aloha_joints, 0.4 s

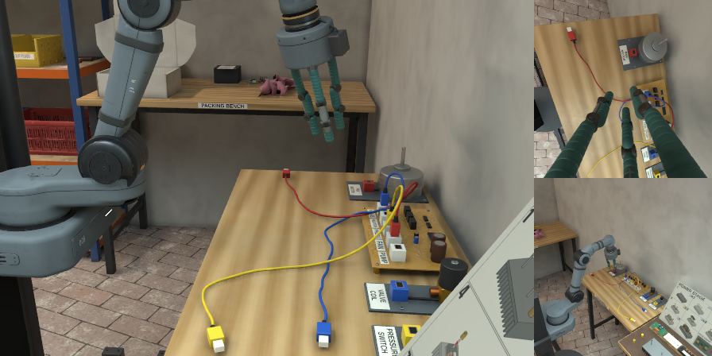R joints -10 7 10 75 -18 95 33, 606 103 170, 26 19 -95, 81 48 32, 39. Torso joints 594. Base. Camera 567 -848 406, -7 94 -34, 100 8 1
[-0.180, 0.125, 0.182, 1.307, -0.313, 1.651, 0.578, 0.31, 0.594, 0.000, 0.000, 0.000]

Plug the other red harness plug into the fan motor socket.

[-0.186, 0.127, 0.226, 1.198, -0.287, 1.914, 0.705, 0.31, 0.594, 0.000, 0.000, 0.000]
